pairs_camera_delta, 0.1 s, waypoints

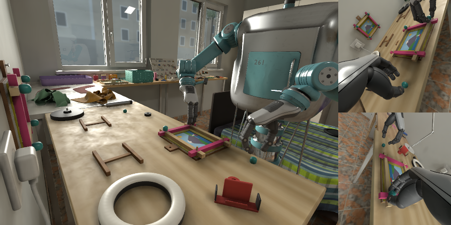R 84 32 691, -4 95 30, 2 30 -95, 9, tips 15 35 124, 24 59 125, 6 59 125. L 240 95 478, -4 95 30, 100 1 10, 28, tips 15 -26 124, 24 -68 125, 6 -69 125. Base. Camera 275, 4 -95 -30

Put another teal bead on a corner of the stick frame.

R: position x=+0 y=+1 z=+0 grip=-9 thumb thumb_x=+0 thumb_y=+4 thumb_z=-1 index index_x=+0 index_y=-2 index_z=-1 middle middle_x=+0 middle_y=-1 middle_z=+0 | L: position x=+0 y=+6 z=+2 rotation rx=-0.1 ry=+0.2 rz=+0.1 thumb thumb_x=+0 thumb_y=+0 thumb_z=+0 index index_x=+0 index_y=+0 index_z=+0 middle middle_x=+0 middle_y=+0 middle_z=+0 | base forward=+0 left=+0 turn_left=+0.0
